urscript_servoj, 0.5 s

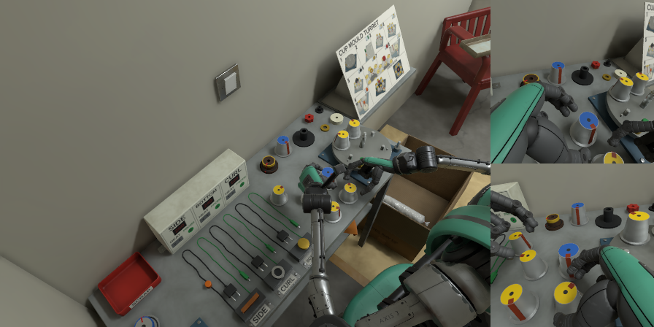R joints 10 27 -44 122 11 -53 77, 397 58 72, 6 70 -71, 100 -9 0, 58, tips 15 10 124, 23 83 125, 6 84 125, -10 40 67, -22 39 60. L joints 24 69 -39 121 67 -32 56, 449 148 133, 0 -71 -71, -100 1 0, 54, tips 15 -12 124, 24 -81 125, 7 -82 125, -10 -41 66, -21 -39 59. Torso joints 323. Base. Camera 49 647 1000, 55 -30 -78, -58 -81 -10
servoj([0.1750, 0.4758, -0.7623, 2.1332, 0.1843, -0.9176, 1.3436]) # right
rq_move(102) # right
set_thumb([0.015, 0.010, 0.124]) # right
set_index([0.023, 0.083, 0.125]) # right
set_middle([0.006, 0.084, 0.125]) # right
set_ring([-0.010, 0.040, 0.067]) # right
set_little([-0.022, 0.039, 0.060]) # right
servoj([0.4259, 1.2047, -0.6789, 2.1092, 1.1658, -0.5556, 0.9855]) # left
rq_move(111) # left
set_thumb([0.015, -0.012, 0.124]) # left
set_index([0.024, -0.081, 0.125]) # left
set_middle([0.007, -0.082, 0.125]) # left
set_ring([-0.010, -0.041, 0.066]) # left
set_little([-0.021, -0.039, 0.059]) # left
set_torso([0.323])
set_base([0.000, 0.000, 0.0000])

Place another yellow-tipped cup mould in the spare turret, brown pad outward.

servoj([0.1694, 0.4376, -0.7841, 2.0352, 0.1484, -0.8344, 1.3372]) # right
rq_move(132) # right
set_thumb([0.015, 0.017, 0.124]) # right
set_index([0.023, 0.076, 0.125]) # right
set_middle([0.006, 0.077, 0.125]) # right
set_little([-0.021, 0.039, 0.060]) # right
servoj([0.4261, 1.2046, -0.6791, 2.1088, 1.1670, -0.5554, 0.9845]) # left
rq_move(110) # left
set_middle([0.007, -0.081, 0.125]) # left
set_base([0.000, 0.000, -0.0005])
